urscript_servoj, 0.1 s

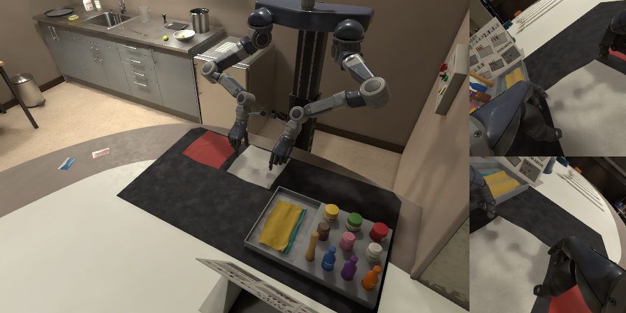R joints 46 56 -106 102 19 -64 76, 483 -94 68, 1 12 -99, 100 -2 1, 51, tips 15 1 125, 15 91 125, 7 43 74, -10 40 66, -21 39 60. L joints 34 80 -123 100 27 -50 100, 489 86 69, 0 -12 -99, -100 5 -1, 50, tips 15 -2 125, 16 -91 126, 6 -43 75, -10 -40 66, -22 -39 59. Torso joints 790. Base. Camera 1401 453 989, -62 -40 -67, -51 86 -4
servoj([0.8049, 0.9757, -1.8469, 1.7733, 0.3378, -1.1114, 1.3194]) # right
rq_move(120) # right
set_thumb([0.015, 0.001, 0.125]) # right
set_index([0.015, 0.091, 0.125]) # right
set_middle([0.007, 0.043, 0.074]) # right
set_ring([-0.010, 0.040, 0.066]) # right
set_little([-0.021, 0.039, 0.060]) # right
servoj([0.5990, 1.3953, -2.1382, 1.7488, 0.4762, -0.8735, 1.7367]) # left
rq_move(121) # left
set_thumb([0.015, -0.002, 0.125]) # left
set_index([0.016, -0.091, 0.126]) # left
set_middle([0.006, -0.043, 0.075]) # left
set_ring([-0.010, -0.040, 0.066]) # left
set_little([-0.022, -0.039, 0.059]) # left
set_torso([0.790])
set_base([0.000, 0.000, 0.0000])

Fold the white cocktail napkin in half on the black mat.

servoj([0.8106, 0.9545, -1.8639, 1.7520, 0.3121, -1.0894, 1.3233]) # right
rq_move(121) # right
set_thumb([0.015, 0.002, 0.125]) # right
servoj([0.5984, 1.3673, -2.1498, 1.7217, 0.4578, -0.8600, 1.7342]) # left
rq_move(122) # left
set_index([0.016, -0.092, 0.126]) # left
set_middle([0.006, -0.043, 0.074]) # left
set_little([-0.021, -0.039, 0.059]) # left
set_base([0.000, 0.000, -0.0001])
